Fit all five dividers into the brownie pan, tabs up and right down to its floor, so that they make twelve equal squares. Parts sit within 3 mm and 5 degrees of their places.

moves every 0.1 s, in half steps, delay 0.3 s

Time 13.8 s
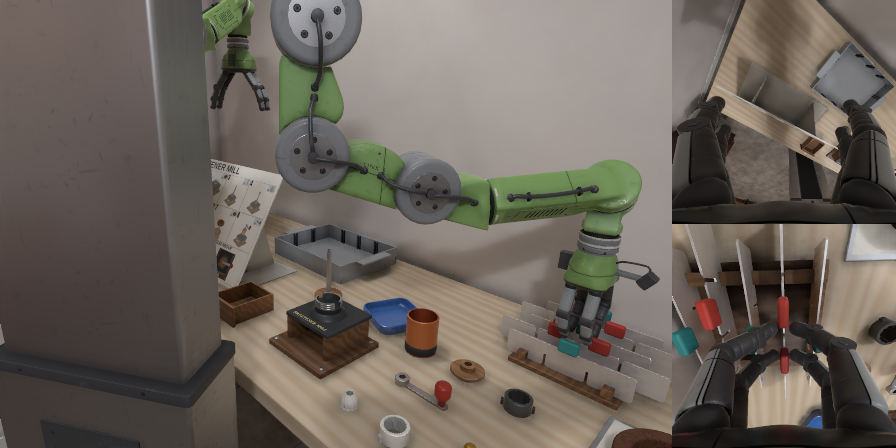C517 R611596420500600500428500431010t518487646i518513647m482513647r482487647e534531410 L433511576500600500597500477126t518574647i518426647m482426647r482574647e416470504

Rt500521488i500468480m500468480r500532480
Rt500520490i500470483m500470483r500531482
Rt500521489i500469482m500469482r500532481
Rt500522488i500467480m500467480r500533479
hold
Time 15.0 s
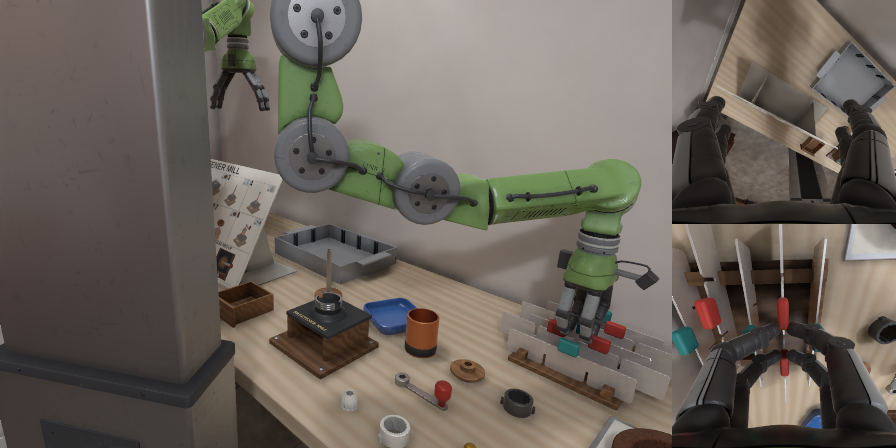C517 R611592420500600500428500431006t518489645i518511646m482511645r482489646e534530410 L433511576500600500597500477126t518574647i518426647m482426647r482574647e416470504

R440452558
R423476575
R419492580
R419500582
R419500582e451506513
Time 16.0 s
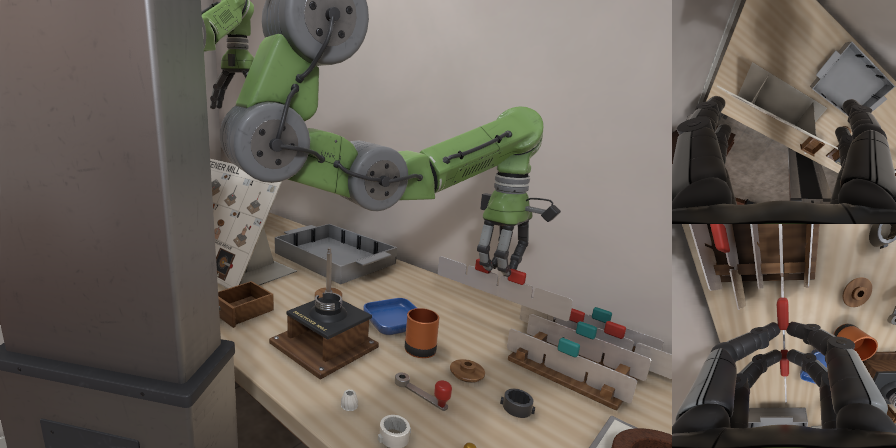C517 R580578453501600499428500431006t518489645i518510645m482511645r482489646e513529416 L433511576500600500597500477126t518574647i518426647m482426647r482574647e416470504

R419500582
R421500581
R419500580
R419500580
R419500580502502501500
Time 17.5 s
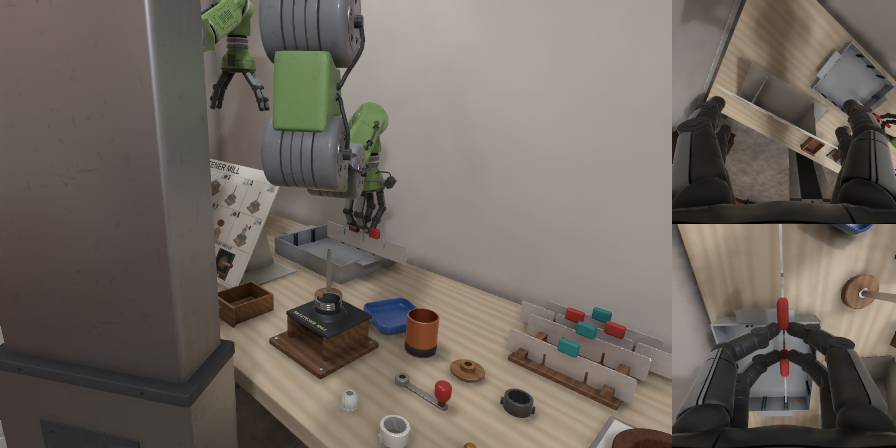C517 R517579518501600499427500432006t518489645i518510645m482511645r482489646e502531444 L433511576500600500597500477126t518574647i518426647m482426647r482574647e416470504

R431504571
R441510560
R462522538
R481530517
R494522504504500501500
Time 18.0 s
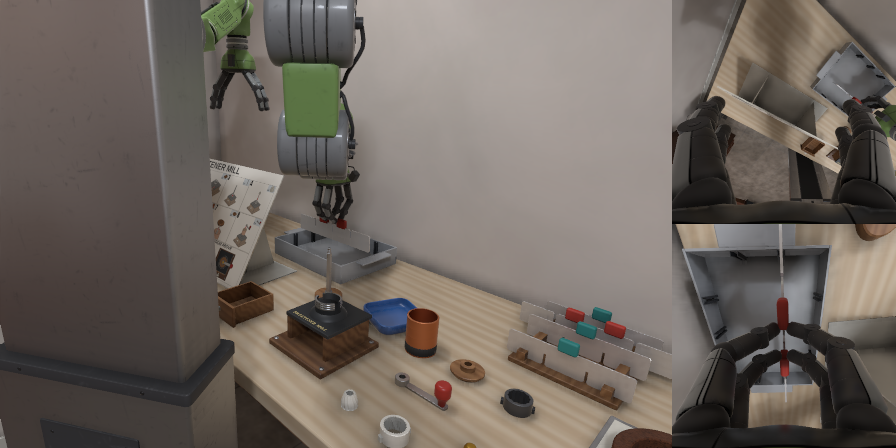C517 R498581538501600498427499431006t518489645i518510645m482511645r482489646e496526461 L432511576500600500597500477126t518574647i518426647m482426647r482574647e416470503

hold
hold
hold
hold
hold
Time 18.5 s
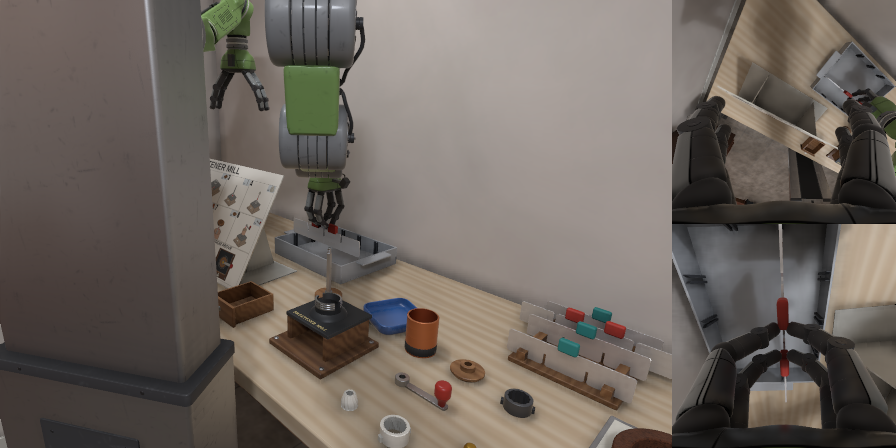C517 R496586540500600500427500431006t518489645i518510645m482511645r482489646e495527463 L432511576500600500597500477126t518574647i518426647m482426647r482574647e416470503

R503498497
hold
hold
hold
R501498496
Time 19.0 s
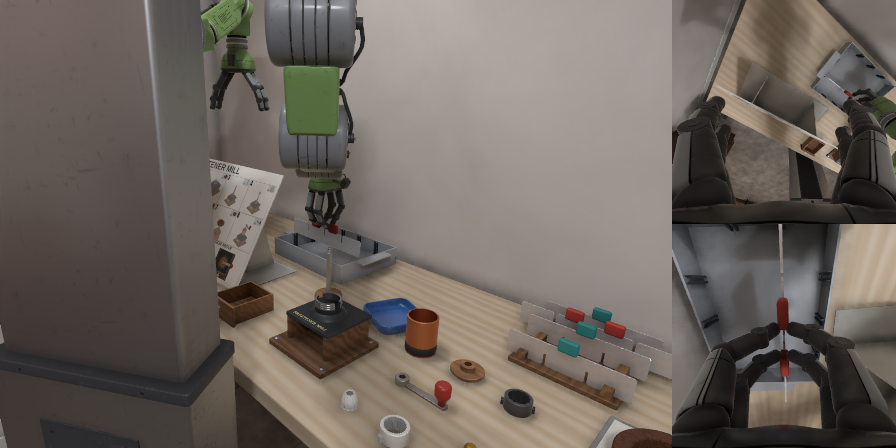C517 R496586540500600500427500432006t518489645i518510645m482511645r482489646e495527463 L432511576500600500597500477126t518574647i518426647m482426647r482574647e416470503

R503498497500502500500
hold
R503494497
R501496496
R501502496
R499508497
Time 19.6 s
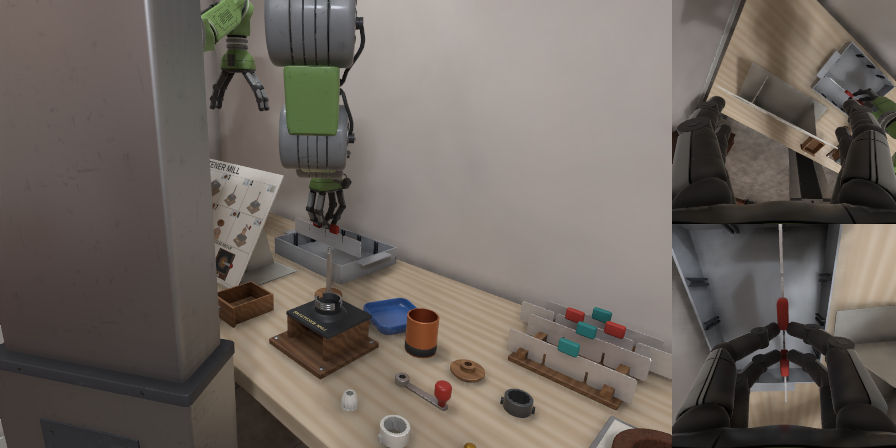C517 R497586540500600500427500432006t518489645i518510645m482511645r482489646e495527463 L432511576500600500597500477126t518574647i518426647m482426647r482574647e416470503

R501510498
R499510497
R499510496
R501510496
R502512494500500500500t500523487r500534479
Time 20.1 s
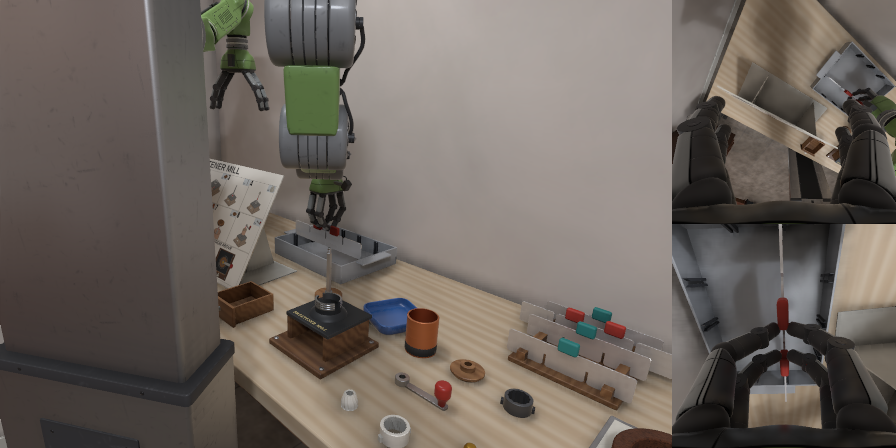C517 R497588540500600500427500432005t518489645i518511645m482511646r482489646e495528463 L432511576500600500597500477126t518574647i518426647m482426647r482574647e416470503

R502514494
R501496496i500466479m500466478r500535478
R504492495
hold
hold
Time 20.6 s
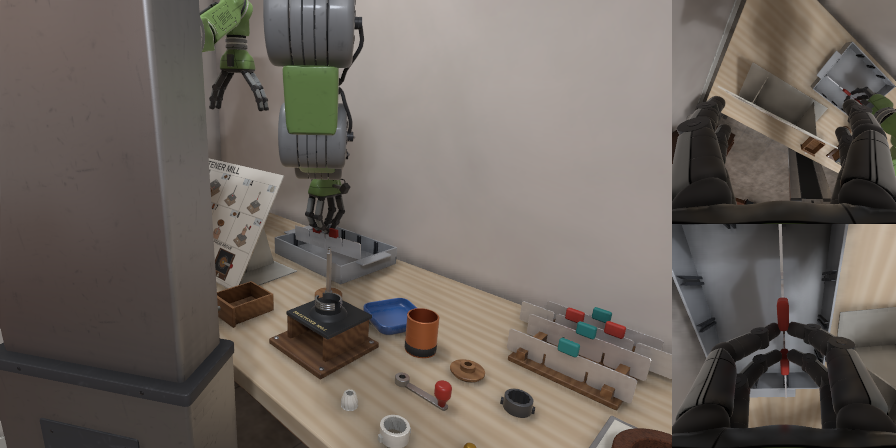C517 R496589541501600499427500432005t518489645i518511645m482511646r482490646e495528463 L432511576500600500597500477126t518574647i518426647m482426647r482574647e415470503

hold
hold
R501498496
R502496494
R500494494503500499500
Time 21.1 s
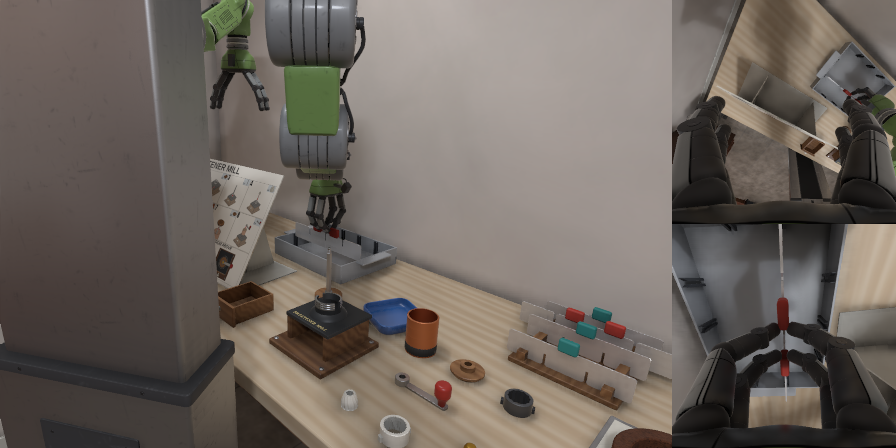C517 R497589540500600500427500432005t518489645i518511645m482511646r482490646e495528463 L432511576500600500597500477126t518574647i518426647m482426647r482574647e416470503

R500498494
R499504496
R501508496
R501510496
R501510496
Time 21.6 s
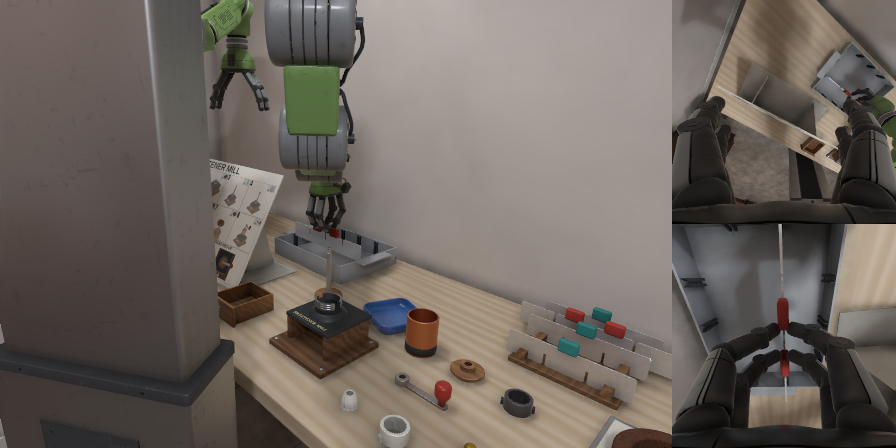C517 R497589540501600501427501432005t518489645i518511645m482511646r482490646e495529462 L432511576500600500597500477126t518574647i518426647m482426647r482574647e416470503

R501510496
R501510496
R501510496
R501508496
R501508496
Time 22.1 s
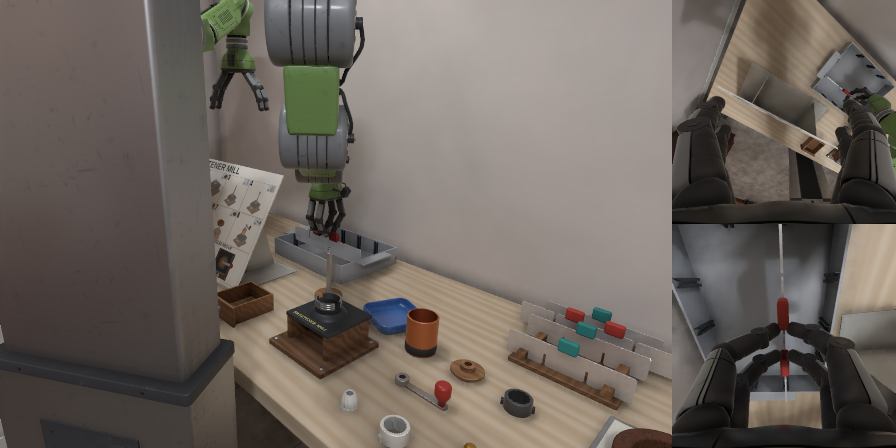C517 R497592540501600501427501432005t518489645i518511645m482511646r482490646e495530462 L432511576500600500597500477126t518574647i518426647m482426647r482574647e416470503

R501510496
R501510496
R501510496
R501510496
R501510496
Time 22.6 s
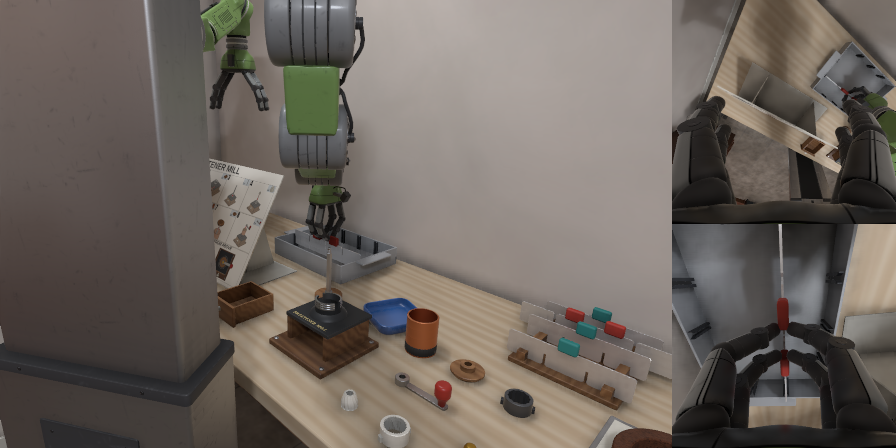C517 R497595540501600501427501432005t518489645i518511645m482511646r482490646e495531462 L432511576500600500597500477126t518574647i518426647m482426647r482574647e416470503

R501510496
R501508496
R501504496
hold
hold
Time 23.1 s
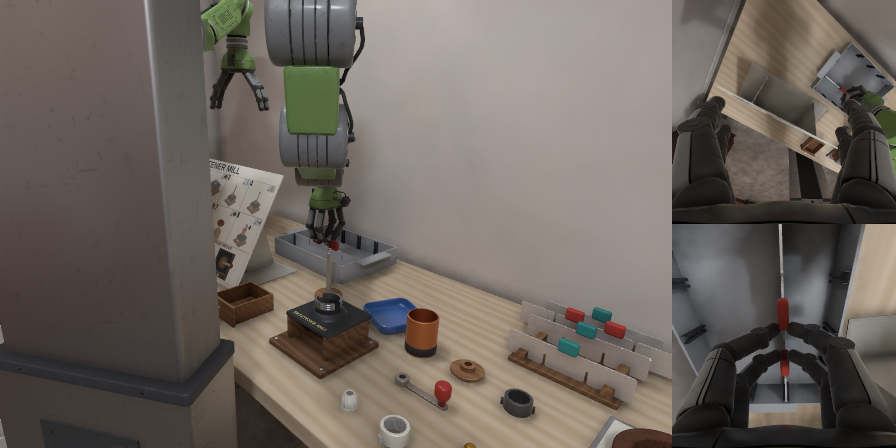C517 R497598540501600501427501432005t518489645i518511645m482511645r482490646e495532462 L432511576500600500597500477126t518574647i518426647m482426647r482574647e416470503

hold
R501502496t500512494i500481491m500481491r500519491
R501500496t500499500i500499500m500499500r500501500
Ri500501500m500501500r500499500
R501500496t500499500i500501500m500501500r500499500
Rt500499500i500502500m500501500r500499500
R501494496t500498500i500502500m500502500r500498500
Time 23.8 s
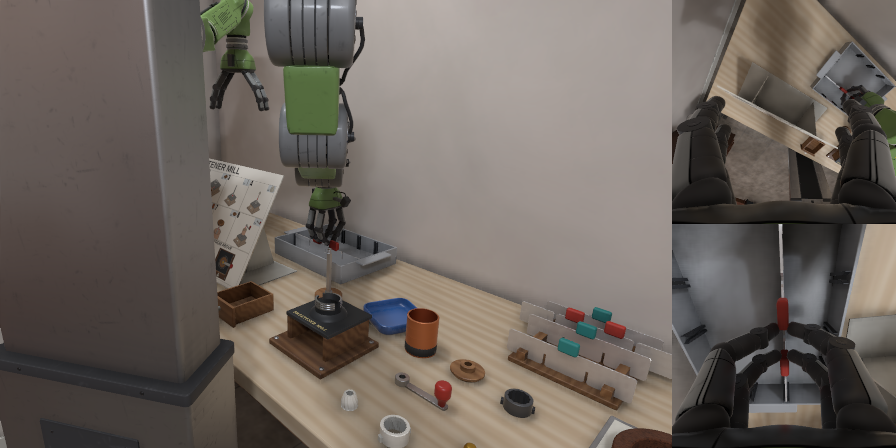C517 R497598540501600501427501432008t518487645i518512646m482512646r482488646e495531462 L432511576500600500597500477126t518574647i518426647m482426647r482574647e416470504

R501472496t500492500i500508500m500508500r500492500
R505450491t500492501m500508500
R528450474t500495501
R554462453
R575480435
R586492428
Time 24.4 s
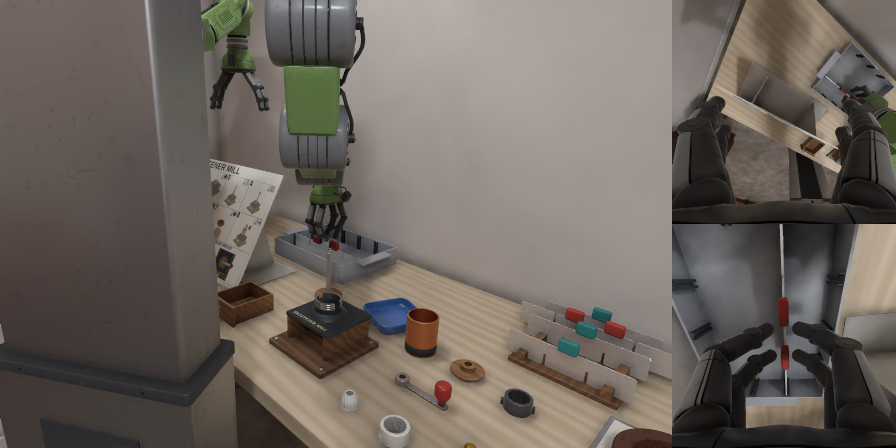C517 R498591539501600501427502432024t518479646i518520646m482520646r482480646e496531460 L432511576500600500597500477126t518574647i518426647m482426647r482574647e416470503

R589498425497500501500
R589500427
R589500427
R589500425
R587500424
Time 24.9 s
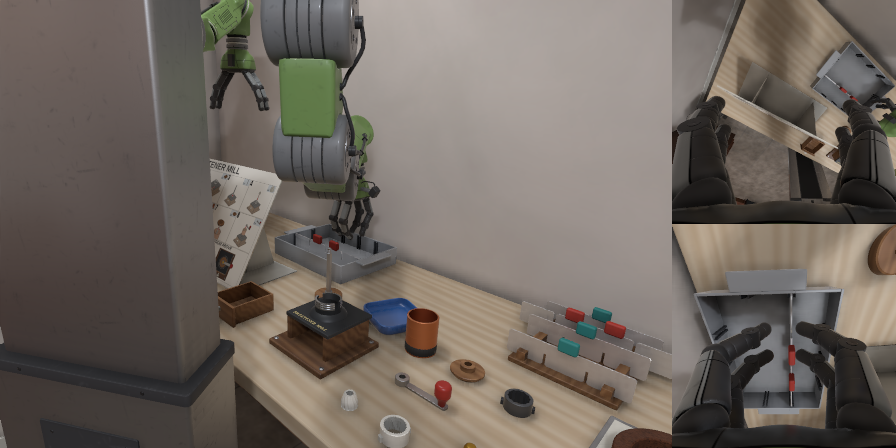C517 R518587522500600501427501432026t518479646i518521646m482521646r482479646e503536445 L433511576500600500597500477126t518574647i518426647m482426647r482574647e416470504

R587500424
R589500425498498499500
R589500425
R587500426
R587500426
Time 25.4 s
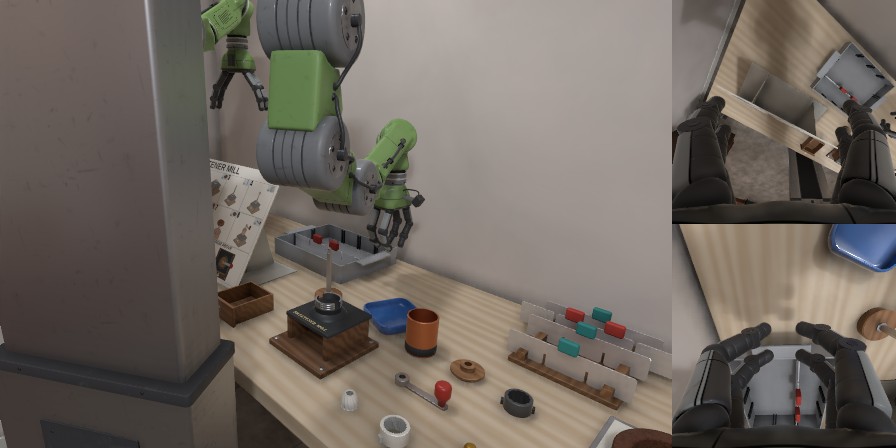C517 R542587503500600501427501432026t518479646i518521646m482521646r482479646e509537433 L432511576500600500597500477126t518574647i518426647m482426647r482574647e416470504

R586498428
R587498426
R587498426
R587498426
R584498427e537484492
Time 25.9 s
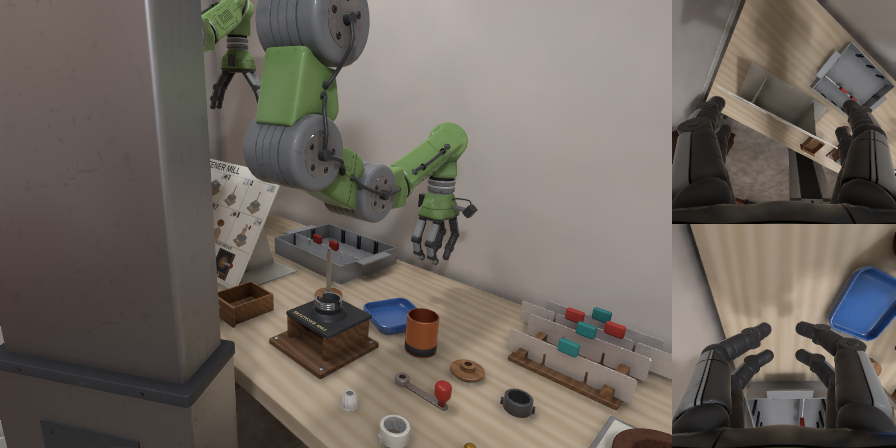C517 R565588484500600501427500432026t518479646i518521646m482521646r482479646e515537427 L433511576500600500597500477126t518574647i518426647m482426647r482574647e416470504

R584498427
R586498428
R584500427
R587498426
R584498427
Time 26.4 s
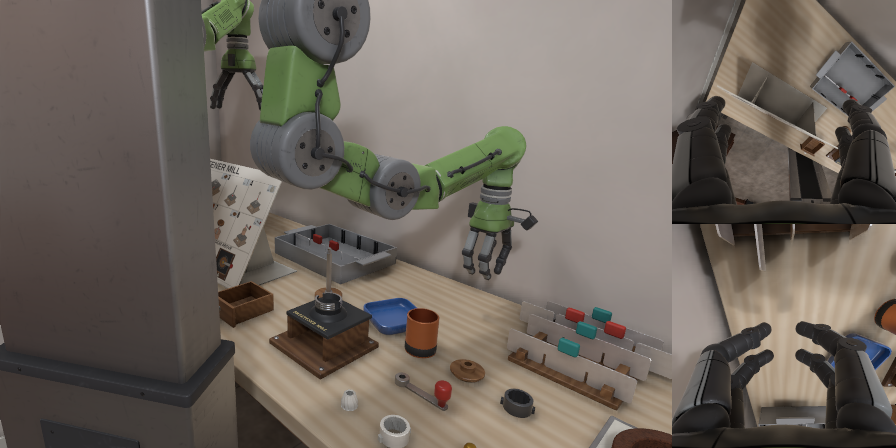C517 R589588465499600501427500431026t518479646i518521646m482521646r482479646e525533423 L433511576500600500597500477126t518574647i518426647m482426647r482574647e416470504

R584496427499498497500
R582496429
R575498437
R563502446
R549510457
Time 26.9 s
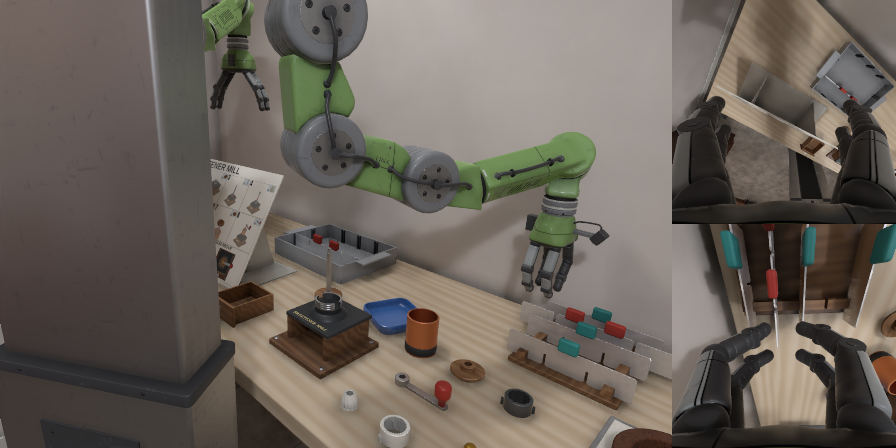C517 R612588446499600500428500431026t518479646i518521646m482521646r482479646e541528420 L433511576500600500597500477126t518574647i518426647m482426647r482574647e416470504

R531516471
R516510484
hold
hold
R496498501500500500500
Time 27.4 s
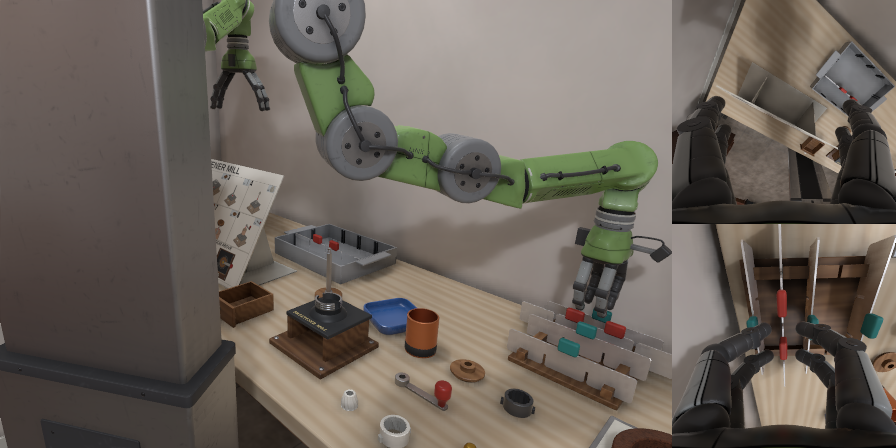C517 R626591434499600500428500431026t518479646i518521646m482521646r482479646e551524417 L433511576500600500597500477126t518574647i518426647m482426647r482574647e415470504

hold
hold
hold
hold
R494498498
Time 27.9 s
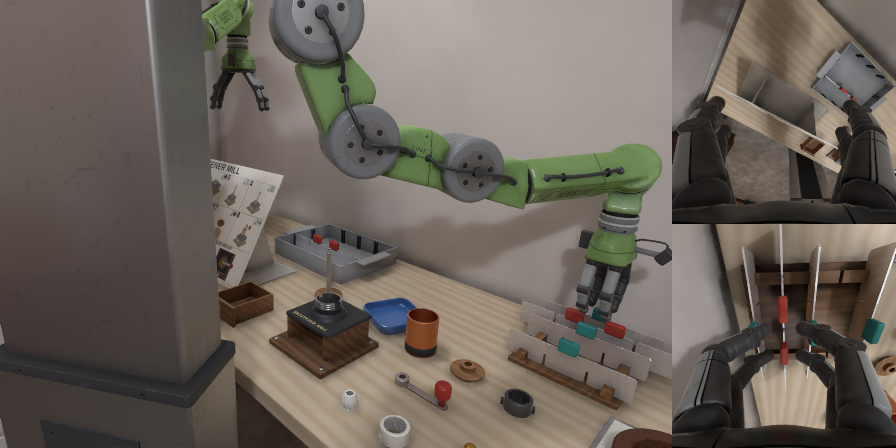C517 R626591434500600500428500431026t518479646i518521646m482521646r482479646e551524418 L433511576500600500597500477126t518574647i518426647m482426647r482574647e415470504

R494496500
hold
R496496499
hold
hold
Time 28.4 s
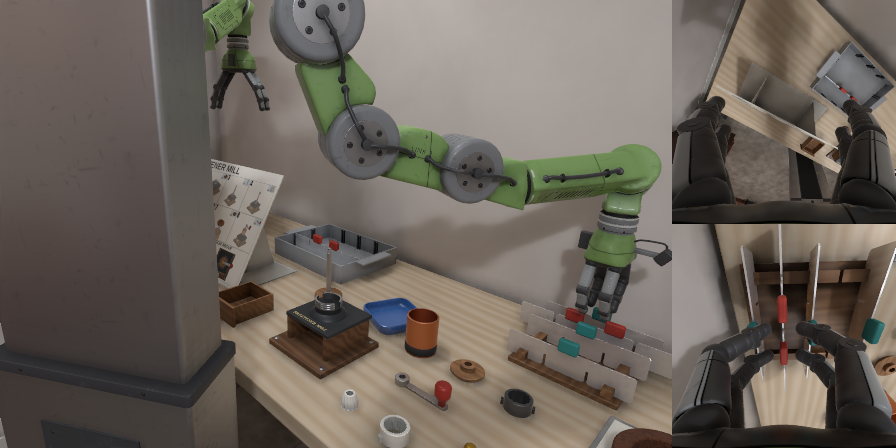C517 R626591434500600500428500431026t518479646i518521646m482521646r482479646e550525418 L433511576500600500597500477126t518574647i518426647m482426647r482574647e415470504

R498512499t500505500i500496500m500496500r500505500
R498524499
R498526499t500505500m500496500
R498518499501500498500t500505500i500496500m500496500r500505500
R496512499t500505500m500496500r500505500
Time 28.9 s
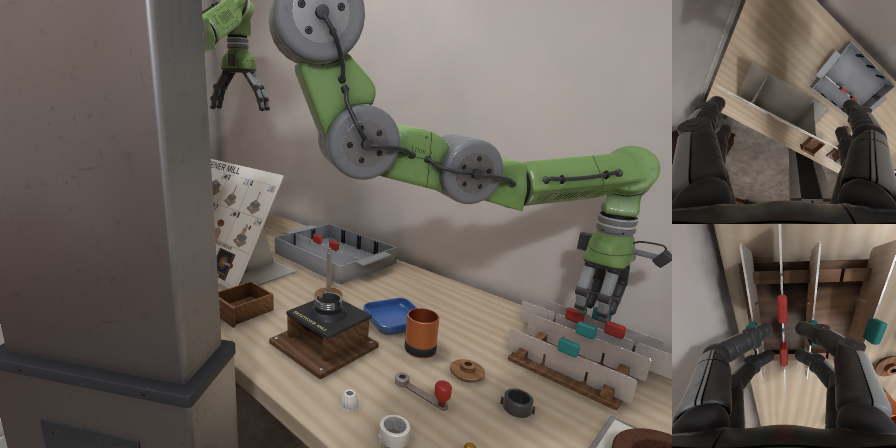C517 R626593434499600500428499431020t518482646i518519646m482519646r482482647e551525418 L433511576500600500597500477126t518574647i518426647m482426647r482574647e416470504

R496506499t500505500i500496500m500496500r500505500
Ri500496500m500496500r500505500
Rt501500500i500496500m500496500
Rt500506497i500493497m500492497r500508496
Rt500516492i500480490m500479490r500521489
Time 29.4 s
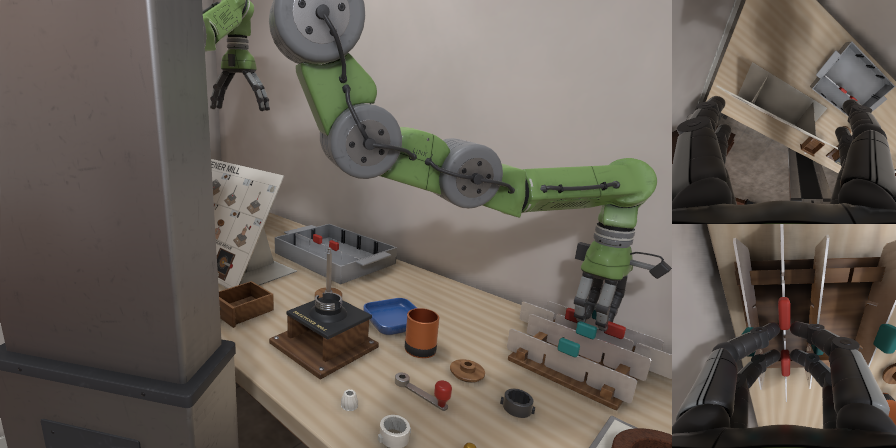C517 R626597435500600500428500431010t518489647i518514647m482514647r482488647e551527418 L433511576500600500597500477126t518574647i518426647m482426647r482574647e415470504

Rt500523487i500470482m500470482r500531481
Rt500521489i500472484m500471484r500529483
hold
Rt500518491r500529483
hold
Rm500472484
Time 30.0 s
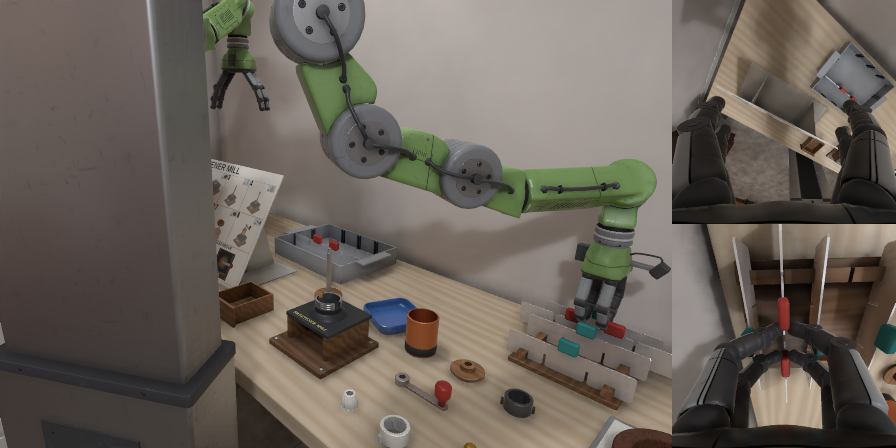C517 R626597435500600500428500431004t518492645i518512645m482512645r482490646e550527418 L433511576500600500597500477126t518574647i518426647m482426647r482574647e416470504

Ri500473485
R497494497
Ri500474486m500473485r500528484
hold
Rt500518490m500473486r500527485
hold
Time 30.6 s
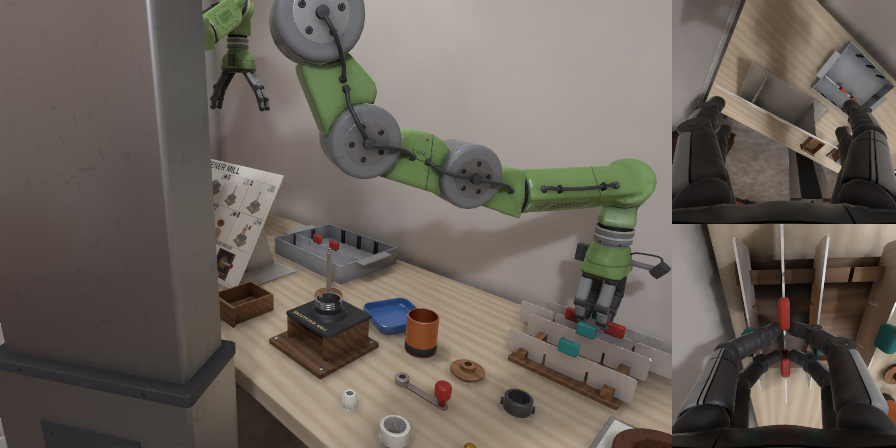C517 R626597434500600500428500431005t518491646i518512645m482512645r482490646e550527418 L433511576500600500597500477126t518574647i518426647m482426647r482574647e415470504

R498484499i500475486m500474486r500526485
R498462499
R496438499i500474486
R496420501t500519490i500473485m500473485r500527484
R480420514
R456434542
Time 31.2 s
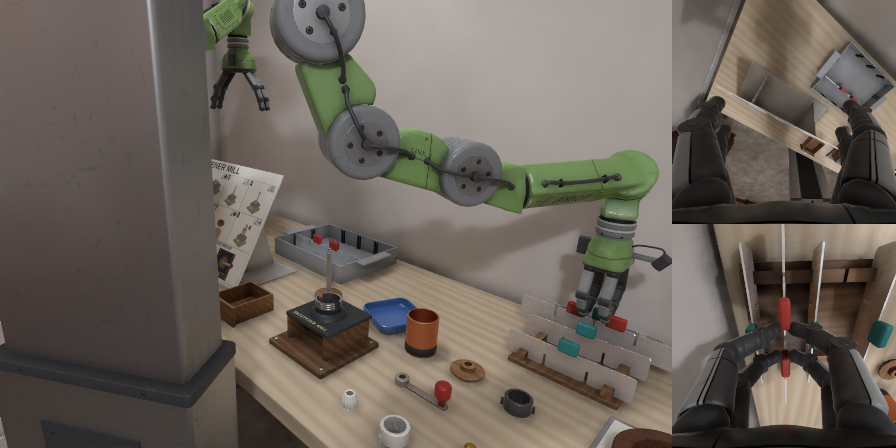C517 R626590435501600500428501431006t518491646i518512645m482512645r482490646e550525417 L433511576500600500597500477126t518574647i518426647m482426647r482574647e415470504

R432460563
R421480576
R418494579
R418498579
R418500579
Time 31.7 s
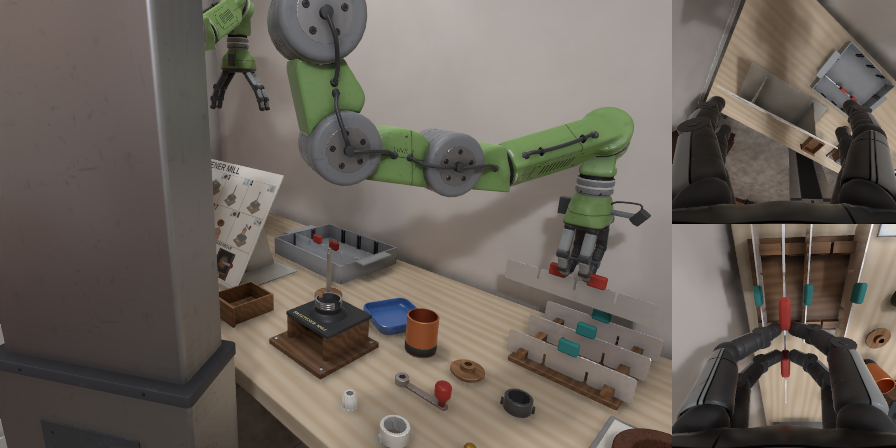C517 R614576447501600500428501431006t518491646i518512645m482512645r482490646e541524421 L433511576500600500597500477126t518574647i518426647m482426647r482574647e415470504

R418500579
R418498579
R416498577
R416498579
R418498579
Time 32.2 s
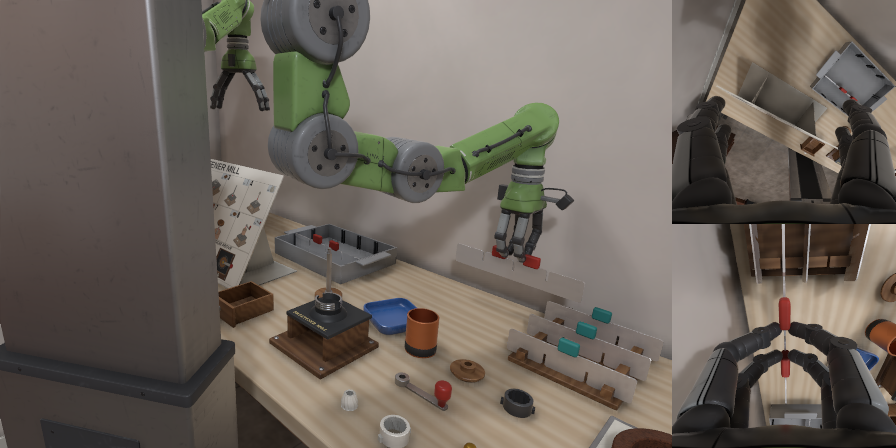C517 R593576468501600500428500431006t518491646i518512645m482512645r482490646e528528427 L433511576500600500597500477126t518574647i518426647m482426647r482574647e416470504

R420500578
R418498578
R418498579
R420498578
R420498578
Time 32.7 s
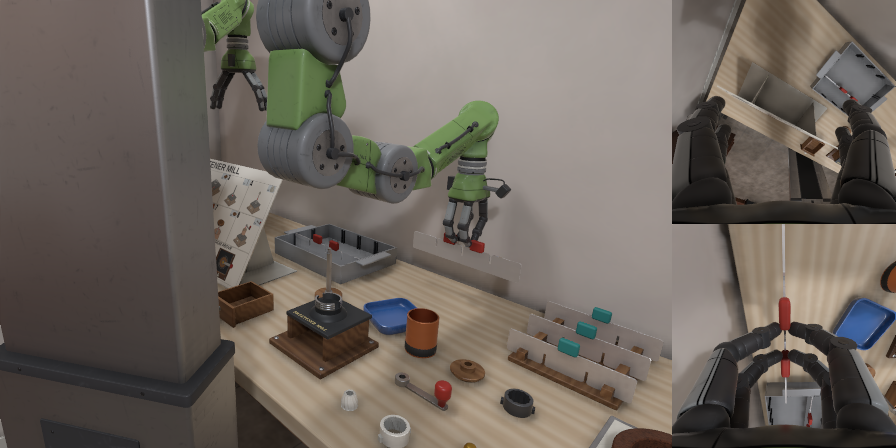C517 R571576489501600500428500431006t518491646i518512645m482512645r482490646e520530434 L433511576500600500597500477126t518574647i518426647m482426647r482574647e416470504

R418498578502502501500
R418498578
R421496576
R420496578
R419498576
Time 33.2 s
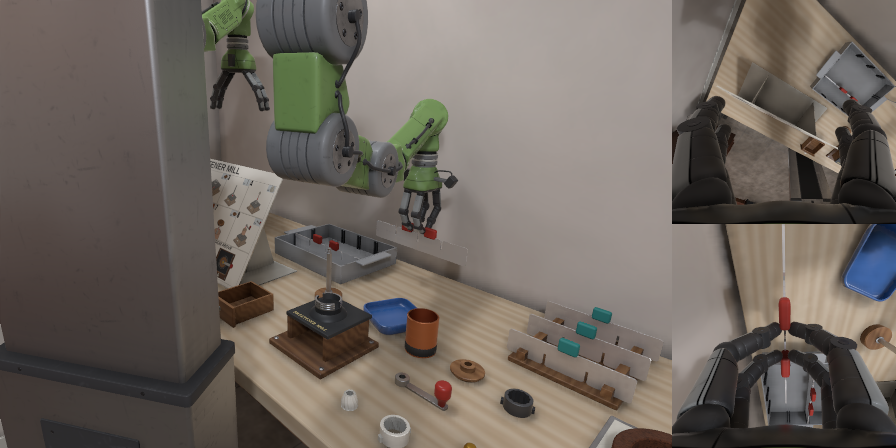C517 R550577511501600499427500432006t518491646i518512645m482512645r482490646e514530444 L433511576500600500597500477126t518574647i518426647m482426647r482574647e416470503

R418498578
R421498576
R421496576502500501500
R421496576
R427498572
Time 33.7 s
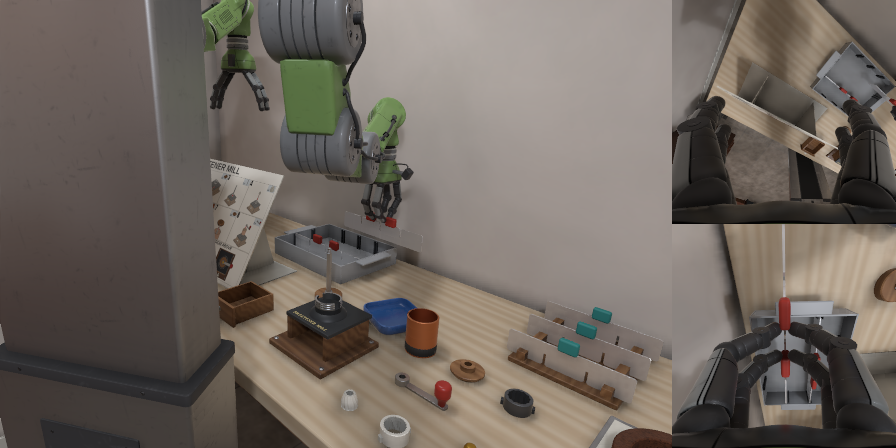C517 R529577532500600499427500432006t518491646i518512645m482512645r482490646e509526458 L433511576500600500597500477126t518574647i518426647m482426647r482574647e416470503

R434500564
R450508548
R469518529
R485522512
hold
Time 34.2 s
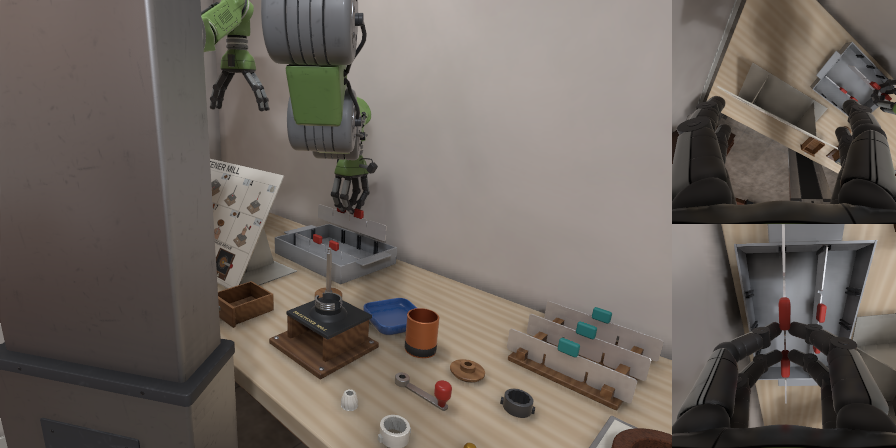C517 R511578551500600499427500432006t518491646i518512645m482512645r482490646e502518474 L432511576500600500597500477126t518574647i518426647m482426647r482574647e416470503

hold
hold
hold
hold
hold
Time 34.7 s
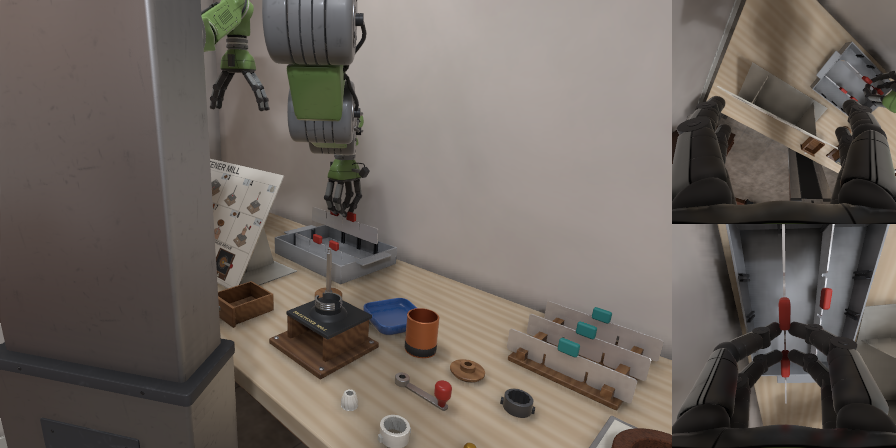C517 R509581553500600500427500432006t518491646i518512645m482512645r482490646e501517475 L433511576500600500597500477126t518574647i518426647m482426647r482574647e416470503

R504498495
hold
hold
hold
R499500496
R499506496
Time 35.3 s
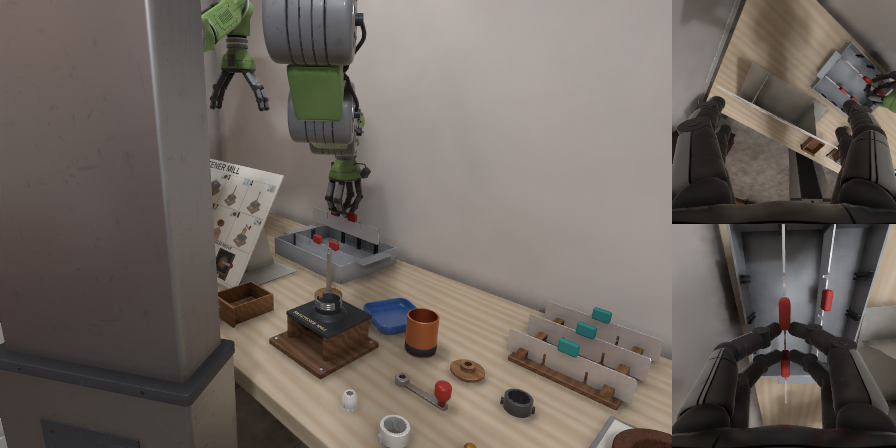C517 R509581552500600500427500432006t518491646i518512645m482512645r482490646e501518475 L432511576500600500597500477126t518574647i518426647m482426647r482574647e416470503

R501508496498500499500
R501508496
R502508494
R500508494
R499508496
R499510496
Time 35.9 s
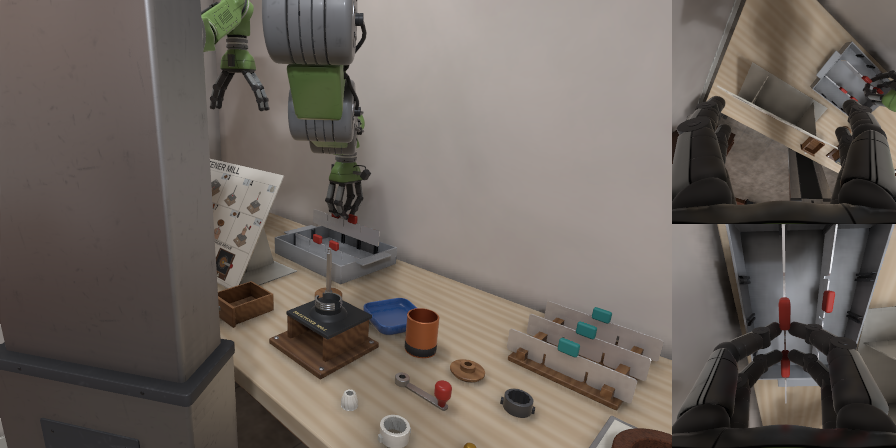C517 R509583552500600499427499432006t518491646i518512645m482512645r482490646e501518475 L432511576500600500597500477126t518574647i518426647m482426647r482574647e416470503

R499510496
R499508496i501472485m501473485r501527485
R499508496
R499508496
R499508496
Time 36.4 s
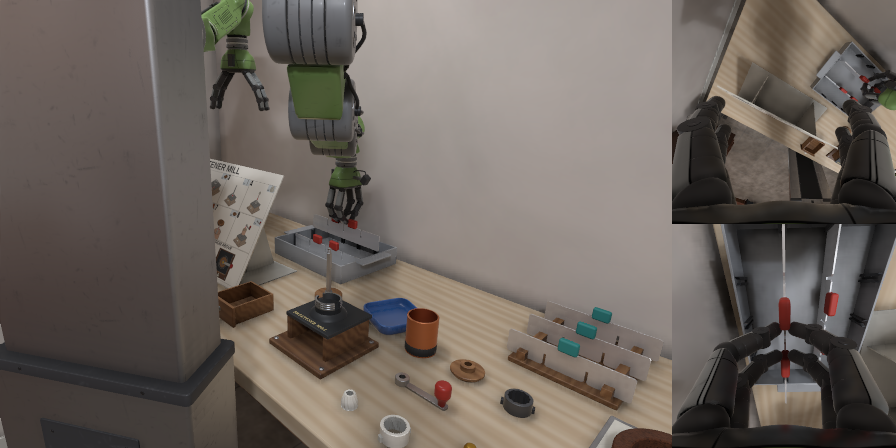C517 R510586552500600499427500432006t518491646i518512645m482512645r482490646e501518475 L432511576500600500597500477126t518574647i518426647m482426647r482574647e416470503

R499510496
R502512494
R502512494
R502496494
hold
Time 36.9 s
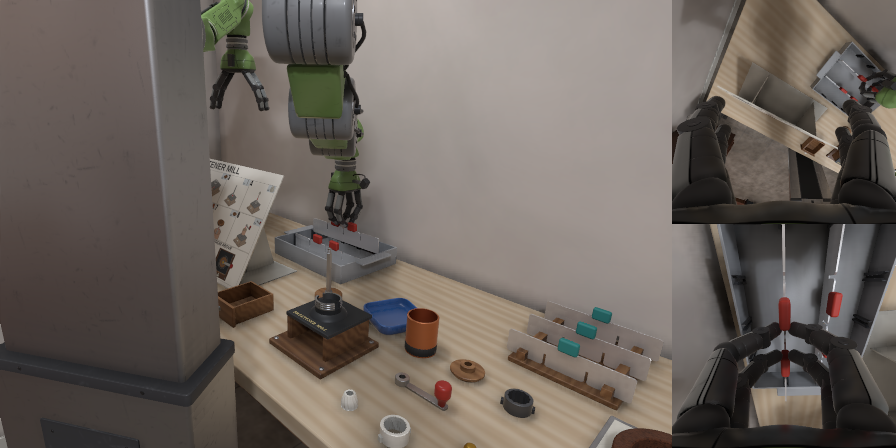C517 R509589553501600499427500431006t518491646i518512645m482512645r482490646e501518476 L432511576500600500597500477126t518574647i518426647m482426647r482574647e416470503

hold
hold
hold
hold
hold
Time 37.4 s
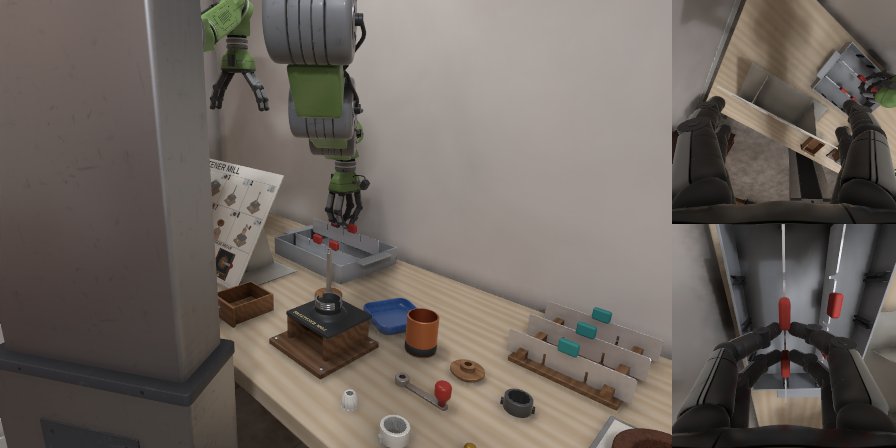C517 R509589552501600499427500432006t518491646i518512645m482512645r482490646e501518476 L433511576500600500597500477126t518574647i518426647m482426647r482574647e416470503

R500494494501498498500
R498492493503498497500
R498498495
R499504496
R499508496
